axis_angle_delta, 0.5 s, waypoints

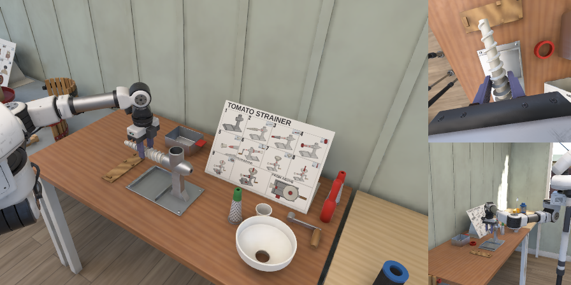R 721 81 149, 0 1 -100, 100 0 0, 35. Base. Camera 75 -576 814, 71 41 -57, 52 -85 4

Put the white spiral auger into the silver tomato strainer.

position: 0.0 -1.3 0.0; rotation: -0.75 0.05 -0.66 0.1; gripper: 0.0
